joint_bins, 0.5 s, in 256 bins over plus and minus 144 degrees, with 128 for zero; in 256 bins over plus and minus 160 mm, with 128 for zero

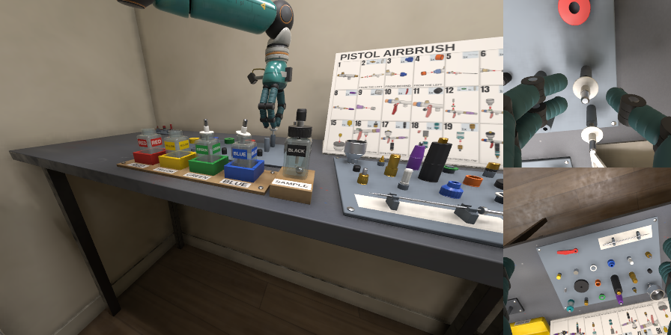R joints 147 71 -74 120 129 -98 -5, 352 -119 259, 0 0 -100, 0 100 0, 126, tips 0 -75 146, 12 74 147, -12 74 147. L joints 121 67 -89 75 -76 86 35, 616 280 79, -1 0 -100, 100 4 -1, 34, tips 0 26 146, 12 -25 146, -12 -25 146. Torso joints 360. Base. Head 34 20. Camera 169 52 122, 77 53 -35, 56 -83 0

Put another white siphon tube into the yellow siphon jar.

128 128 128 128 128 128 128 255 128 128 128 128 128 128 128 128 128 127 128 128 128 128 127 128 31 128 122 128 128 135 128 128 135 128 128 128 128 128 128 128
